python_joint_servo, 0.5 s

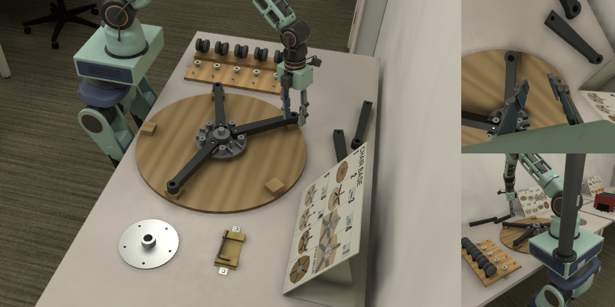R joints -10 49 -27 82 22 48 97, 637 -97 114, 11 -8 -99, 86 -48 14, 50. Torso joints 388. Base. Camera 727 -1314 1116, -17 69 -70, 97 25 1
arm.servo_j([-0.168, 0.851, -0.470, 1.427, 0.390, 0.831, 1.696])
arm.gripper.move(0.050)
torso.move(0.388)
base.move(0.000, 0.000, 0.000)

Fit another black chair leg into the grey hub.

arm.servo_j([0.073, 1.073, -0.241, 0.977, 0.370, 0.829, 1.153])
